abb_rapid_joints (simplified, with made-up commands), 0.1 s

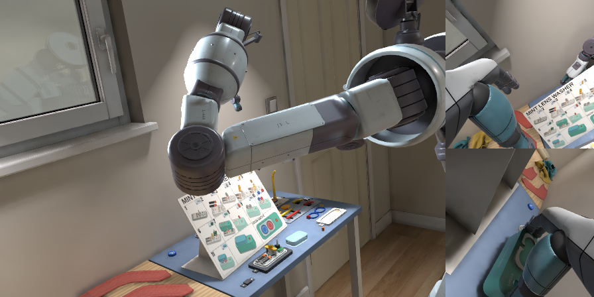R joints 72 18 -61 60 84 -58 -75, 842 26 73, 29 4 -96, -10 99 1, 119, tips 23 -15 150, 30 136 149, 5 132 154. L joints 86 61 -34 131 74 -109 55, 536 273 559, 0 0 -100, -100 0 0, 119, tips 22 14 152, 30 -130 154, 6 -130 154. Torso joints 533. Base. Camera -348 1169 740, 69 -69 -24, -72 -68 -14
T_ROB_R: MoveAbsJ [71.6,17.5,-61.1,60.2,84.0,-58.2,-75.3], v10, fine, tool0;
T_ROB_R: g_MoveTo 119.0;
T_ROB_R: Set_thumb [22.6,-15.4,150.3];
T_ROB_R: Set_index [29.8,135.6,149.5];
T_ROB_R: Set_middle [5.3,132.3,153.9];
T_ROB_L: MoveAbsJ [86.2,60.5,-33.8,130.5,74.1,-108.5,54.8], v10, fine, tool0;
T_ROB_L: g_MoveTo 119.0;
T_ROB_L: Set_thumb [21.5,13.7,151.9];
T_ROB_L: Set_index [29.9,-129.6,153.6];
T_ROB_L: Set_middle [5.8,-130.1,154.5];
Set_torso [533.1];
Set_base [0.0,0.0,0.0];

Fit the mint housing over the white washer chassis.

T_ROB_R: MoveAbsJ [72.7,21.5,-60.8,69.5,83.1,-59.0,-72.3], v400, fine, tool0;
T_ROB_R: g_MoveTo 114.0;
T_ROB_R: Set_thumb [21.3,13.4,153.8];
T_ROB_R: Set_index [29.6,112.5,155.9];
T_ROB_R: Set_middle [6.3,114.2,155.2];
Set_base [-0.1,-0.1,0.0];
